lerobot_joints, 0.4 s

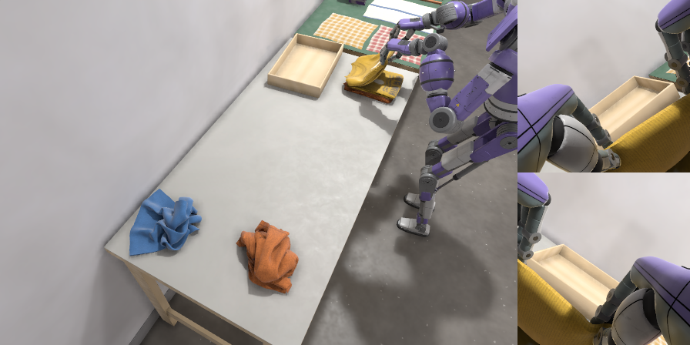R joints 45 43 -47 140 6 -80 57, 435 -92 197, 33 11 -94, 93 13 34, 2, tips 10 35 124, 22 50 126, 6 53 127, -13 50 123. L joints 36 24 -39 137 1 -84 39, 438 44 196, 32 -13 -94, -92 18 -34, 0, tips 20 -38 125, 21 -55 127, 1 -50 125, -13 -47 122. Torso joints 483. Base. Camera 337 1474 1091, 28 -56 -78, -90 -44 0
{"right_j1.pos": 44.7, "right_j2.pos": 43.2, "right_j3.pos": -47.1, "right_j4.pos": 140.0, "right_j5.pos": 6.0, "right_j6.pos": -80.3, "right_j7.pos": 57.3, "right_grip.pos": 2, "right_thumb_x.pos": 10.5, "right_thumb_y.pos": 35.0, "right_thumb_z.pos": 124.3, "right_index_x.pos": 21.6, "right_index_y.pos": 50.4, "right_index_z.pos": 125.7, "right_middle_x.pos": 5.8, "right_middle_y.pos": 53.4, "right_middle_z.pos": 126.8, "right_ring_x.pos": -13.0, "right_ring_y.pos": 50.1, "right_ring_z.pos": 122.7, "left_j1.pos": 36.2, "left_j2.pos": 24.3, "left_j3.pos": -38.5, "left_j4.pos": 136.6, "left_j5.pos": 0.6, "left_j6.pos": -84.0, "left_j7.pos": 39.3, "left_grip.pos": 0, "left_thumb_x.pos": 19.6, "left_thumb_y.pos": -38.0, "left_thumb_z.pos": 124.6, "left_index_x.pos": 20.8, "left_index_y.pos": -55.0, "left_index_z.pos": 126.7, "left_middle_x.pos": 1.5, "left_middle_y.pos": -50.4, "left_middle_z.pos": 125.0, "left_ring_x.pos": -12.7, "left_ring_y.pos": -47.0, "left_ring_z.pos": 121.6, "t1.pos": 483.4, "forward.pos": 0.0, "left.pos": 0.0, "turn_left.pos": 0.0}

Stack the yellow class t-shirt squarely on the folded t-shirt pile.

{"right_j1.pos": 37.8, "right_j2.pos": 44.7, "right_j3.pos": -49.6, "right_j4.pos": 141.5, "right_j5.pos": -2.8, "right_j6.pos": -77.0, "right_j7.pos": 59.7, "right_grip.pos": 0, "right_thumb_x.pos": 21.8, "right_thumb_y.pos": 81.5, "right_thumb_z.pos": 97.1, "right_index_x.pos": 17.6, "right_index_y.pos": 22.0, "right_index_z.pos": 109.9, "right_middle_x.pos": 4.8, "right_middle_y.pos": 36.0, "right_middle_z.pos": 117.0, "right_ring_x.pos": -12.3, "right_ring_y.pos": 47.7, "right_ring_z.pos": 121.2, "left_j1.pos": 29.2, "left_j2.pos": 26.5, "left_j3.pos": -40.6, "left_j4.pos": 138.2, "left_j5.pos": -5.7, "left_j6.pos": -78.7, "left_j7.pos": 41.3, "left_grip.pos": 0, "left_thumb_x.pos": 22.3, "left_thumb_y.pos": -82.7, "left_thumb_z.pos": 97.7, "left_index_x.pos": 18.8, "left_index_y.pos": -24.8, "left_index_z.pos": 111.0, "left_middle_x.pos": 5.3, "left_middle_y.pos": -37.3, "left_middle_z.pos": 117.3, "left_ring_x.pos": -12.6, "left_ring_y.pos": -46.8, "left_ring_z.pos": 121.1, "t1.pos": 483.4, "forward.pos": 0.0, "left.pos": 0.0, "turn_left.pos": 0.0}
